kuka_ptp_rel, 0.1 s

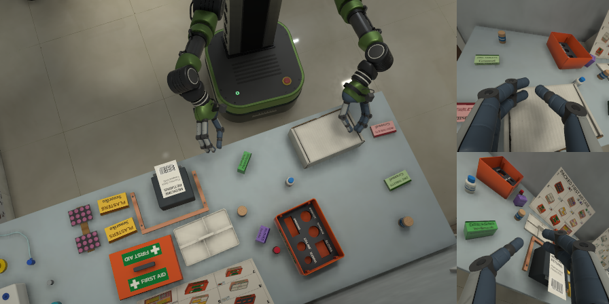R joints 27 2 109 37 -91 7, 604 -351 965, 92 -1 -40, 30 -66 69, 30, tips 0 -24 146, 12 23 147, -12 23 147. L joints 0 4 100 59 -63 58, 657 108 951, 81 -18 -56, -12 -98 15, 9, tips 0 12 146, 12 -14 147, -12 -14 147. Torso joints 649. Base. Camera 978 -407 2238, -26 7 -96, 26 97 0

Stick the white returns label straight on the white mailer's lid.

R: PTP_REL {A1 2.30, A2 0.59, A3 -0.80, A4 -2.24, A5 -0.22, A6 -6.14}
R: GRIP(29.6)
L: PTP_REL {A1 1.72, A2 0.92, A3 0.40, A4 1.58, A5 -4.85, A6 3.67}
L: GRIP(0.0)
L: SET_thumb({thumb_x 0.0, thumb_y -1.8, thumb_z 0.0})
L: SET_index({index_x 0.0, index_y 1.4, index_z 0.0})
L: SET_middle({middle_x 0.0, middle_y 1.4, middle_z 0.0})
